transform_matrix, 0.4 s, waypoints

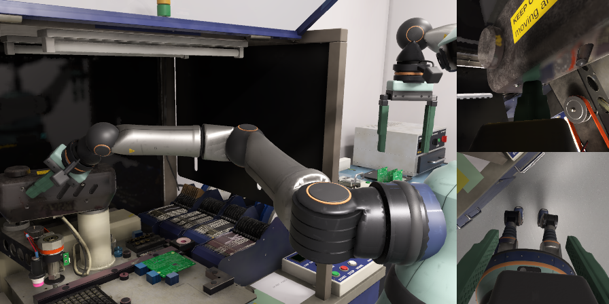R 347 7 1270, 0 0 -100, 0 -100 0, 80. L 333 805 1163, 24 79 -56, 25 -61 -75, 0. Camera -502 361 1435, 98 2 -21, 2 -100 1
right matrix: 1.000 0.001 0.000 0.347 0.001 -1.000 0.001 0.007 0.000 -0.001 -1.000 1.270; gripper: 0.080
left matrix: 0.938 0.248 0.244 0.333 -0.044 -0.611 0.790 0.805 0.345 -0.752 -0.562 1.163; gripper: 0.000

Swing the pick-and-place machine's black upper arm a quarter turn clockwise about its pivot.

left matrix: 0.937 0.248 0.245 0.307 -0.045 -0.611 0.790 0.768 0.346 -0.752 -0.561 1.177; gripper: 0.040
